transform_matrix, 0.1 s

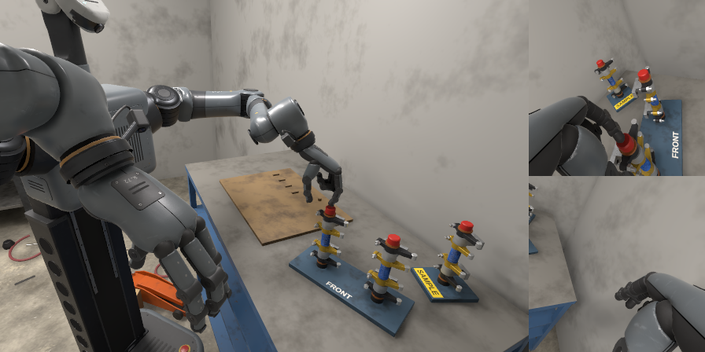R 549 -258 331, 0 0 -100, 100 0 0, 96, tips 17 -13 122, 29 106 123, 6 107 125, -18 107 121. L 607 190 221, 2 -15 -99, -93 -37 4, 22, tips 17 -20 123, 26 -73 125, 6 -44 75, -13 -40 66. Base. Camera 743 -440 586, -38 81 -44, 90 44 3
right matrix: -0.001 1.000 -0.001 0.549 1.000 0.001 0.000 -0.258 0.000 -0.001 -1.000 0.331; gripper: 0.096; thumb: 0.017 -0.013 0.122; index: 0.029 0.106 0.123; middle: 0.006 0.107 0.125; ring: -0.018 0.107 0.121
left matrix: 0.374 -0.927 0.021 0.607 -0.916 -0.373 -0.148 0.190 0.145 0.037 -0.989 0.221; gripper: 0.022; thumb: 0.017 -0.020 0.123; index: 0.026 -0.073 0.125; middle: 0.006 -0.044 0.075; ring: -0.013 -0.040 0.066
base: 0.000 0.000 0.000

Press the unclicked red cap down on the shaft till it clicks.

right matrix: -0.001 1.000 0.000 0.548 1.000 0.001 0.000 -0.258 0.000 0.000 -1.000 0.331
left matrix: 0.373 -0.927 0.020 0.607 -0.916 -0.372 -0.149 0.189 0.145 0.037 -0.989 0.219; index: 0.026 -0.072 0.125; middle: 0.006 -0.044 0.074
